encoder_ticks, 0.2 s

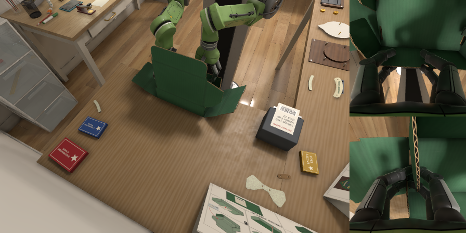R joints -14 -22 50 72 141 114 69, 459 -109 821, 14 0 -99, 4 100 1, 0, tips 19 3 140, 18 11 147, -18 5 143, -18 -8 144. L joints -27 -31 57 80 131 131 -112, 381 52 858, 5 0 -100, -2 -100 0, 51, tips 18 33 147, 18 -33 147, -18 -32 146, -18 33 147. Torso joints 748. Base. Camera 946 219 1463, -45 -27 -85, -44 90 -6
1887,1801,2620,2870,3649,3341,2830,0,19,3,140,18,11,147,-18,5,143,-18,-8,144,1744,1697,2698,2963,3541,3537,770,51,18,33,147,18,-33,147,-18,-32,146,-18,33,147,748,0,0,2048

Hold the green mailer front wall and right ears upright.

1886,1805,2606,2863,3654,3324,2837,0,19,7,138,18,3,146,-18,-3,142,-18,1,142,1745,1701,2699,2959,3540,3539,769,51,18,34,147,18,-33,147,-18,-33,146,-18,33,146,748,0,0,2048
